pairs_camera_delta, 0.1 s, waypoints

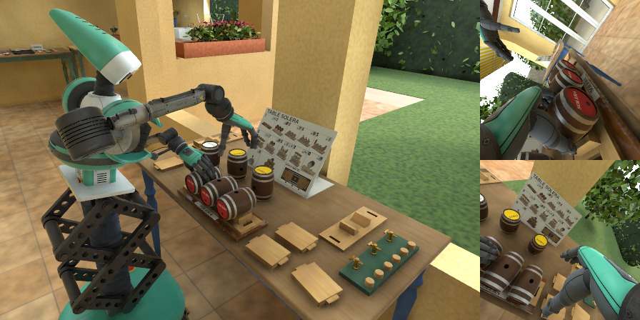R -13 -38 995, -2 90 44, 78 -27 57, 96, tips 15 -12 123, 21 106 124, 4 106 125, -13 107 122, -28 104 102. L -149 71 1251, 47 79 40, -60 -6 80, 92, tips 14 9 124, 22 -98 125, 4 -98 126, -12 -95 121, -27 -90 109. Base. Camera 712, 2 -90 -44

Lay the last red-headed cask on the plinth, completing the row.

R: position x=+0 y=-1 z=+0 | L: position x=-3 y=-5 z=-1 rotation rx=+0.0 ry=-0.5 rz=+0.1 grip=-15 thumb thumb_x=+0 thumb_y=-3 thumb_z=+1 index index_x=+1 index_y=+4 index_z=+1 middle middle_x=+1 middle_y=+3 middle_z=+0 ring ring_x=+0 ring_y=+2 ring_z=+0 little little_x=+0 little_y=-1 little_z=+0 | base forward=+0 left=+0 turn_left=+0.0
